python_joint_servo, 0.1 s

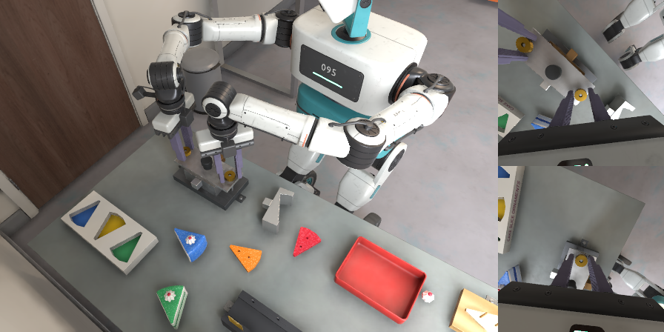R joints 101 33 -87 80 -82 101 116, 527 -188 91, 0 0 -100, -93 -38 0, 36. L joints 101 1 -85 65 -83 99 -52, 497 -32 91, 0 0 -100, -89 46 0, 36. Torso joints 214. Camera 833 434 832, -41 -47 -78, -72 70 -5
right.servo_j([1.764, 0.575, -1.515, 1.394, -1.437, 1.758, 2.017])
right.gripper.move(0.036)
left.servo_j([1.756, 0.023, -1.476, 1.142, -1.445, 1.736, -0.915])
left.gripper.move(0.036)
torso.move(0.214)

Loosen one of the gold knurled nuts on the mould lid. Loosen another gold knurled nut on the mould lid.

right.servo_j([1.789, 0.577, -1.553, 1.395, -1.412, 1.737, 2.494])
right.gripper.move(0.000)
left.servo_j([1.747, 0.016, -1.461, 1.128, -1.454, 1.751, -1.401])
left.gripper.move(0.000)
